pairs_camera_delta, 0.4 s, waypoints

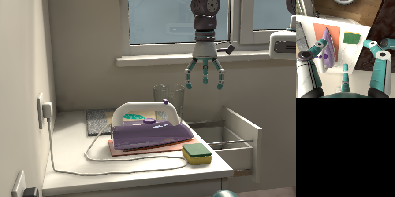R 170 -45 1124, 3 97 23, -19 23 -96, 88, tips 0 -52 123, 43 25 124, -43 25 124. Camera 1232, -2 -97 -22

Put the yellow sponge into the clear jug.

position x=-29 y=+143 z=-9 rotation rx=-0.7 ry=-21.2 rz=-4.6 grip=+9 thumb thumb_x=+0 thumb_y=-3 thumb_z=+0 index index_x=+5 index_y=+3 index_z=+0 middle middle_x=-5 middle_y=+3 middle_z=+0
